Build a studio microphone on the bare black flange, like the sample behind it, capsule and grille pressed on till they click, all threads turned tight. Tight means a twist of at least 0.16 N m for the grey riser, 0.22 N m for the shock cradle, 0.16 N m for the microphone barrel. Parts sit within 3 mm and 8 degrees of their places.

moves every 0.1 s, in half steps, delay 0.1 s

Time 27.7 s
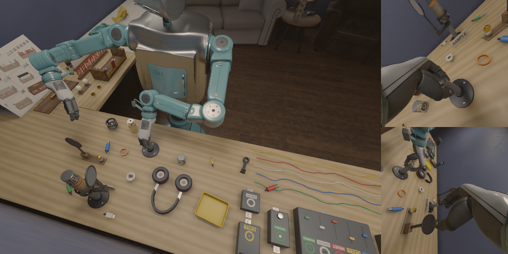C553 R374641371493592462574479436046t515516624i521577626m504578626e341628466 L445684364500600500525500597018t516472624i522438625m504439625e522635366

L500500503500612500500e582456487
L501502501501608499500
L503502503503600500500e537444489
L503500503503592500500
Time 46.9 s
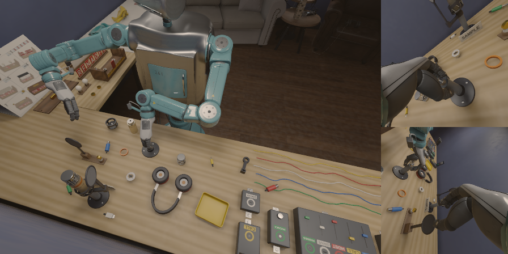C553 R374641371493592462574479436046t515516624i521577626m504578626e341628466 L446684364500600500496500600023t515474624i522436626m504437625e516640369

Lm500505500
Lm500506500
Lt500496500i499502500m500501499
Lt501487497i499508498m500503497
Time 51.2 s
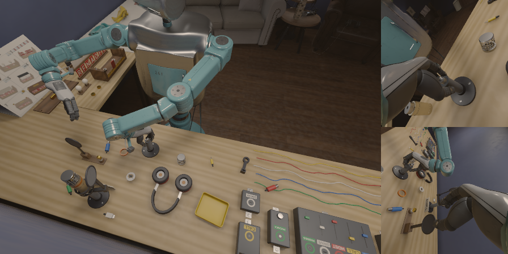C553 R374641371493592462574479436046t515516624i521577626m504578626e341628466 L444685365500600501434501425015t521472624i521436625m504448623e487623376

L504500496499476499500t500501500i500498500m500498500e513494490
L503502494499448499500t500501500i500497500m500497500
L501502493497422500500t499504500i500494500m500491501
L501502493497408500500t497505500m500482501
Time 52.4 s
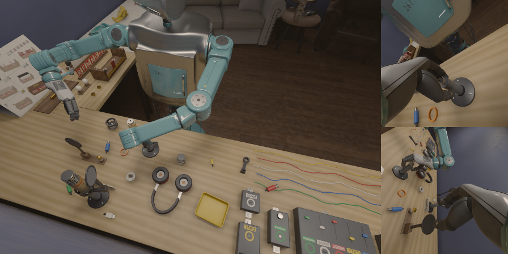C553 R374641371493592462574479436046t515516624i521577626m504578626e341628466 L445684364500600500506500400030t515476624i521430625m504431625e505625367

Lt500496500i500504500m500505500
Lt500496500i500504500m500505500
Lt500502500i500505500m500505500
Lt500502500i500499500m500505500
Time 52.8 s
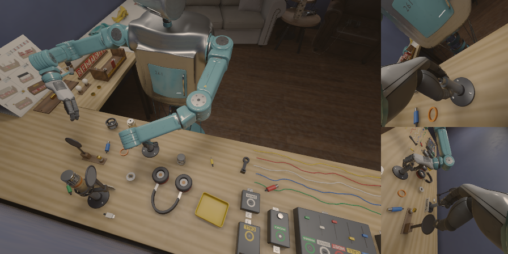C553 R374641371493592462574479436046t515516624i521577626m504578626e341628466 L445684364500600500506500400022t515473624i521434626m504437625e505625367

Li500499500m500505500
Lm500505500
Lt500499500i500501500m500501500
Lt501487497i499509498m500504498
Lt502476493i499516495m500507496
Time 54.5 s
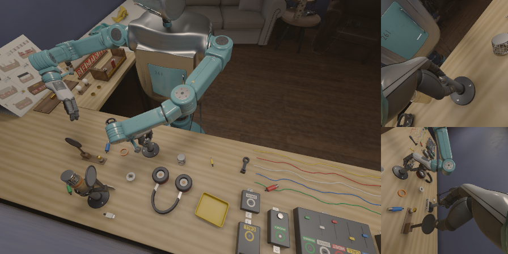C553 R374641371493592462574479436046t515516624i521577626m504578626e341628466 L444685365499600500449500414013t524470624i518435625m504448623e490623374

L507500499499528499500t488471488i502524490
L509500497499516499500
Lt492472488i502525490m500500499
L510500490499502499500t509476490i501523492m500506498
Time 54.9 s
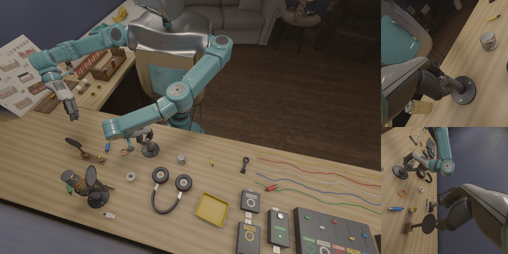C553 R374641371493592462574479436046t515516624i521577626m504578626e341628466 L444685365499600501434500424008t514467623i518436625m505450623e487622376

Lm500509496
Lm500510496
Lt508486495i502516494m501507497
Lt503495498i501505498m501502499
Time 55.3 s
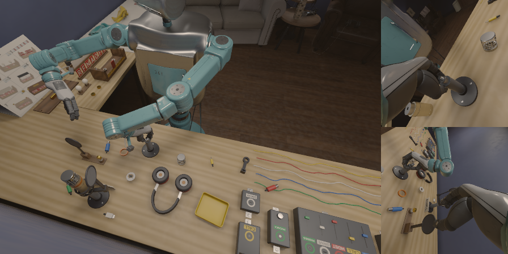C553 R374641371493592462574479436046t515516624i521577626m504578626e341628466 L444685366500600501433501426000t507457620i517441625m504448624e487622376

Lt500500499i500499500m500499500
Lt500501500i500499500m500499500
Lt502502500i500499499m500499499
Lt503503500i500499499m500498499
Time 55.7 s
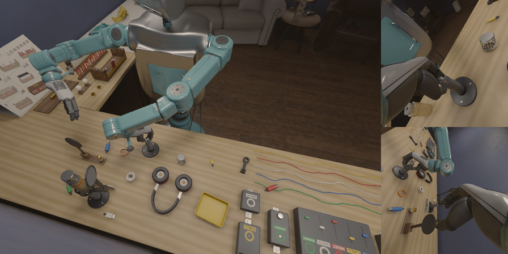C553 R374641371493592462574479436046t515516624i521577626m504578626e341628466 L444685366500600501433501426001t504458619i517438625m504446625e487622376

Lt505508502i500496500m500493500
Lt510518505i501490500m500485501
Lt513522505i503489500
L503500497t515519503i502494500
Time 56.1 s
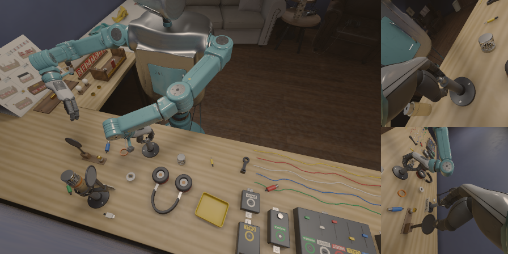C553 R374641371493592462574479436046t515516624i521577626m504578626e341628466 L445685365500600500433500426017t506467621i517432625m504438625e487622376

Lt506507501i503501500m500497500
Lt500498501i502504501
Lt497494500
hold
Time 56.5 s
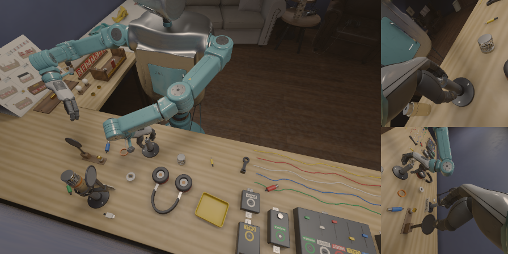C553 R374641371493592462574479436046t515516624i521577626m504578626e341628466 L445685364500600500433500425038t518482624i521428625m504430625e487622376

hold
L500490500t499502500i500497499m500496500
L500476500t499506500i500493499m500493500
L500456500i500494500
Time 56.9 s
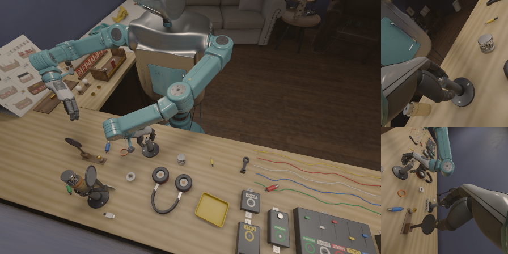C553 R374641371493592462574479436046t515516624i521577626m504578626e341628466 L445684365500600500433500426034t516478624i521429626m504429625e487622376

L501442501499498501500t500504500
L513438499497486503500
L525446497494470506500e566468458
L545468495493450510500e604478449
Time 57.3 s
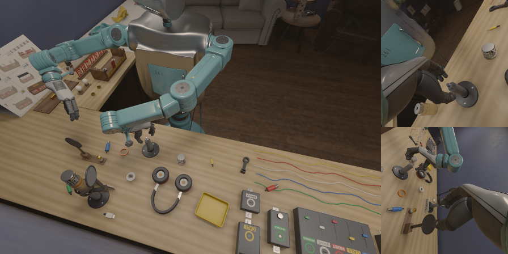C553 R374641371493592462574479436046t515516624i521577626m504578626e341628466 L446673365499600499436499423045t515483624i521423625m504423625e492616372

L559486495491434514500e638494449
L569500494491422520500e663506461
L575508494493414524500e674512478
L578512494495412524500
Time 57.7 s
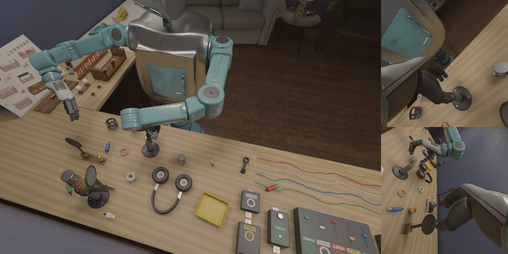C553 R374641371493592462574479436046t515516624i521577626m504578626e341628466 L457669363492599489476488404046t515483624i521423626m504423625e519614362

L578514494498412524500
L575512491501412524500
L576510492503412523500e651510557
L576510492504412521500e642500571
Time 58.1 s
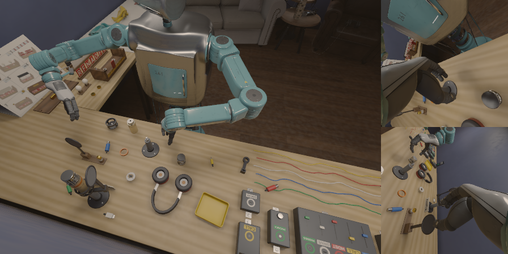C553 R374641370493592462574479436046t515516624i521577626m504578626e341628466 L473671361485596478542486410046t515484624i521423626m504423625e555618365

L576512492505414523500e628498582
L574510490510414521500
L574510487514414520500
L574508484520416514500
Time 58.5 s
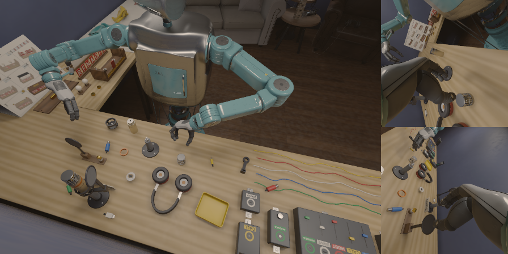C553 R374641371493592462574479436046t515516624i521577626m504578626e341628466 L489673359485595472588500453046t515484624i521423626m504423625e582617382

L572508482527416510500
L571508481531416506500
L570510480533416502500
L570508477530416499500
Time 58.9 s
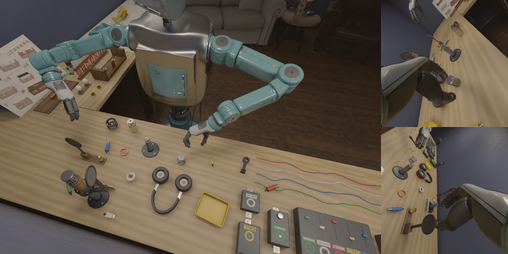C553 R374641371493592462574479436046t515516624i521577626m504578626e341628466 L505675356492598482598510515046t515484624i521423626m504423625e595615397

L572508477525414497500
L574506475517412497500
L575504471510410499500
L578502468504410499500
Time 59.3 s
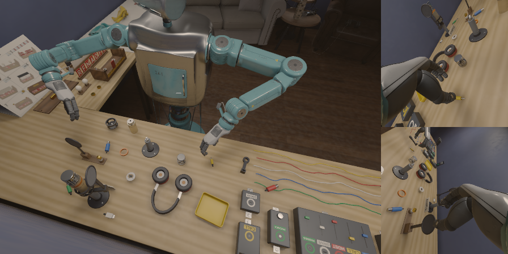C553 R374641371493592462574479436046t515516624i521577626m504578626e341628466 L521677351499600498571502571046t515484624i521423626m504423625e599613405

L580502467501408499500
L580504473500408500500
L577504478500408500500
L575508488500408500500
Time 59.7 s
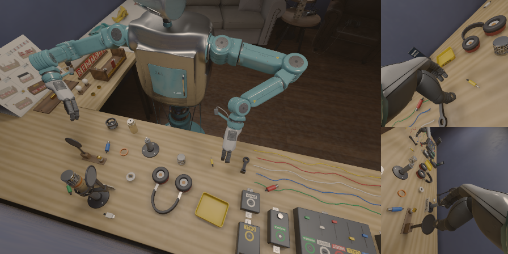C553 R374641371493592462574479436046t515516624i521577626m504578626e341628466 L537677345500600500512500599046t515484624i521423626m504423625e601612408

L572512499500408500500
L571518512501408499500
L569520519501410499500
L562518521501418499500e492502480
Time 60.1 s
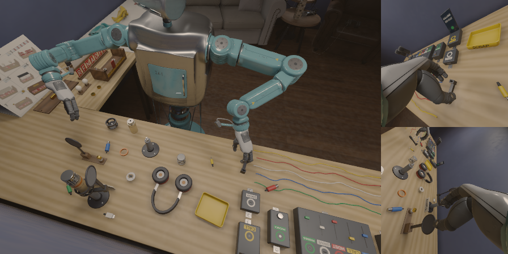C553 R374641371493592462574479436046t515516624i521577626m504578626e341628466 L553679344499600500447500585046t515484624i521423626m504423625e600613406

L554516518501428499500e492502483
L538510510500448500500
L525510509501466499500
L513504504501484499500
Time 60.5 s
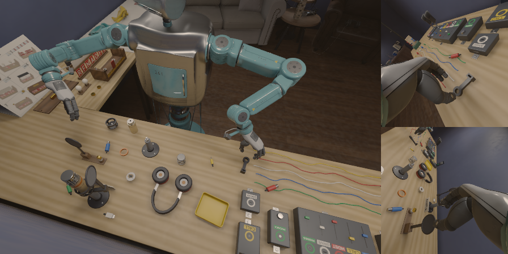C553 R374641371493592462574479436046t515516624i521577626m504578626e341628466 L565682348499600500412500548046t515484624i521423626m504423625e598614403

hold
L499500501500500500500
hold
hold
L499514499
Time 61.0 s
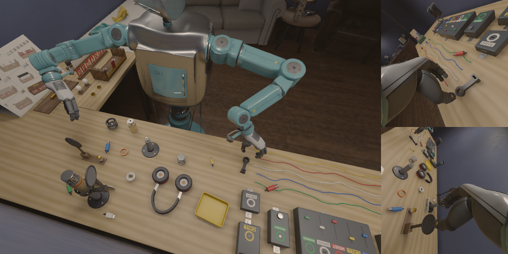C553 R374641371493592462574479436046t515516624i521577626m504578626e341628466 L566683349500600500409500541046t515484624i521423626m504423625e598614402

L499532499
L500552500
L500564500
L500560500
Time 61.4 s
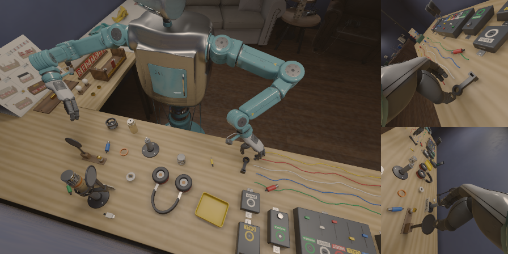C553 R374641371493592462574479436046t515516624i521577626m504578626e341628466 L566689348500600500409500541046t515484624i521423626m504423625e597616401

L500548500
L500530500
L500518500
L500508500
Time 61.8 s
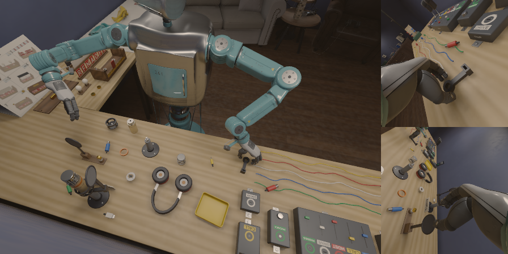C553 R374641371493592462574479436046t515516624i521577626m504578626e341628466 L566700348500600500409500541046t515484624i521423626m504423625e595620399

hold
hold
Lt500494500i500505500m500505500
hold
Li500505500m500505500
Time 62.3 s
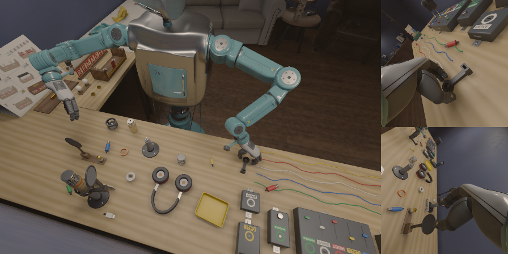C553 R374641371493592462574479436046t515516624i521577626m504578626e341628466 L566700348500600500409500541044t515483624i521423625m504424625e595620399

Lt500495500i500505500m500505500
Li500506500m500505500
Lt500496500m500505500
Lt500496500i500506500m500505500
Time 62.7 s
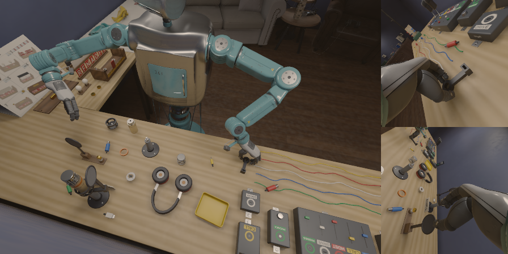C553 R374641371493592462574479436046t515516624i521577626m504578626e341628466 L566700348500600499409500541033t515478624i521428626m504431625e595620399

Lt500495500i500507500m500505500
Lt500498500i500507500m500501500
Lt500500499i500508500m500499500
Li500508499
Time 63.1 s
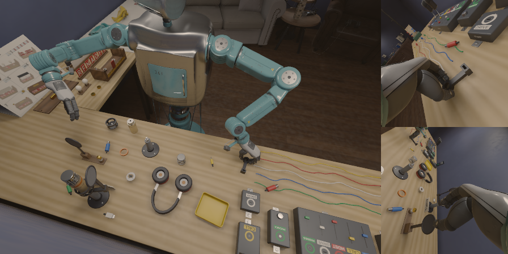C553 R374641371493592462574479436046t515516624i521577626m504578626e341628466 L566700348500600499409501541027t515476625i521433626m504434626e595620399

Lt500494499i500505498m500503499
Lt501486498i500508497m500505499
Lt502481496i499511496m500506498
L499496501t502482496
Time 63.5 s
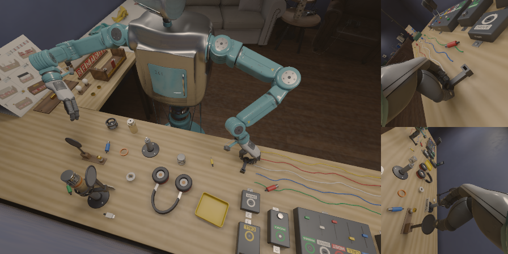C553 R374641371493592462574479436046t515516624i521577626m504578626e341628466 L566700348500600499409501541025t515476624i521435626m504435625e595620399

L499482501
L500470500t501485496i500510497
L500464500t501488498i500508498m501504499
L500470500
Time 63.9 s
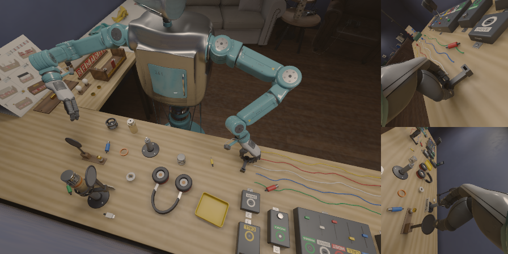C553 R374641371493592462574479436046t515516624i521577626m504578626e341628466 L566697348500600500409500541024t515475624i521436626m504435625e596619399

L500486500t501488497
hold
hold
hold
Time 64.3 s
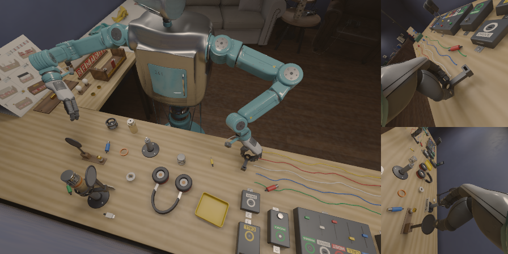C553 R374641371493592462574479436046t515516624i521577626m504578626e341628466 L566693348500600500409500541024t515475625i522436626m504435626e597618400

L489492497500506500500
L473480493500516500500
L449464488500530500500
L429450485500542500500
